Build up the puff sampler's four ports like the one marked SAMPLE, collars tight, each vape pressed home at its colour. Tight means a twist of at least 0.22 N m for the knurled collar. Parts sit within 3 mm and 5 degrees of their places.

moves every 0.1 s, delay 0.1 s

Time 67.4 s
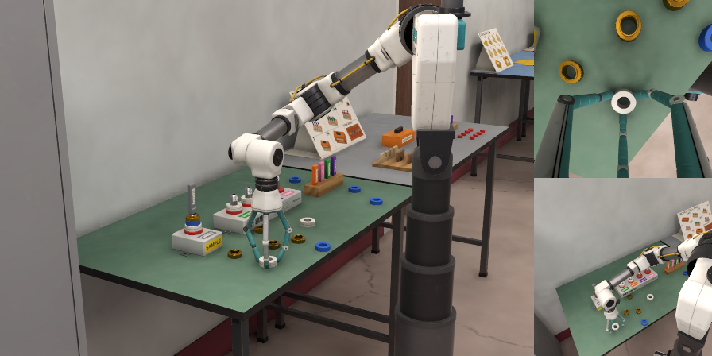C516 R498692707500600500583501445041t500474699i524515699m476514699e534600786

R500494504
R500485511i487491496
R499477525
R499473541
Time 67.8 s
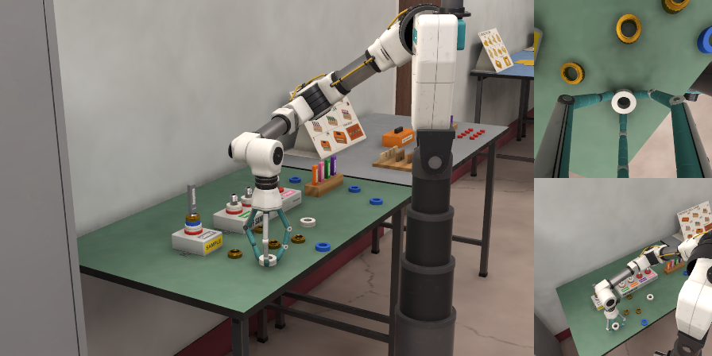C516 R498691709499600500583501445041t500475699i524515699m476514699e535599788

R499474553
R499476560
R499479563
R498481563500500499500
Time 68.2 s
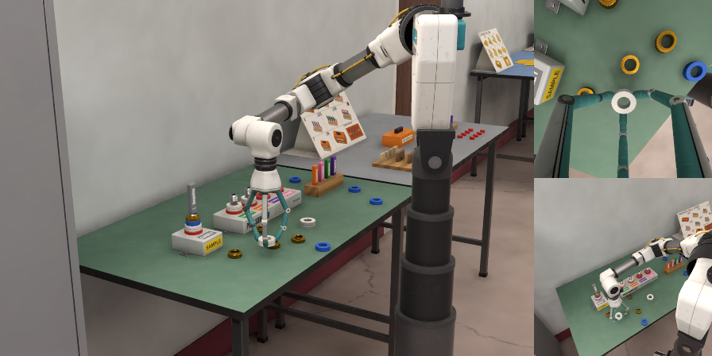C516 R497682725499600500583501445041t500475699i524515699m476514699e539593802

R498482563
R498483563e527475542
R498483564
R498482564
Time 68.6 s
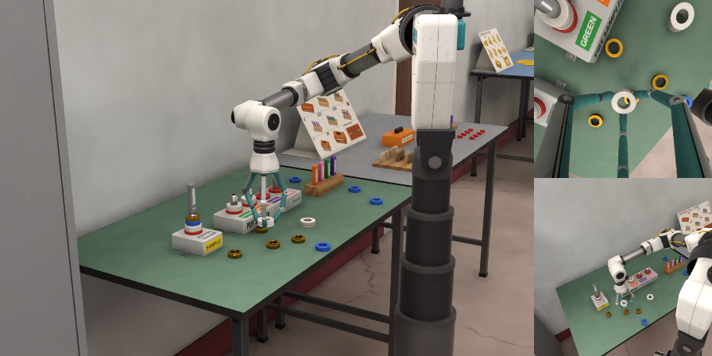C516 R497677747500600500583500445041t500475699i524515699m476514699e548586817

R499482563
R498482563
R498483564
R499483564
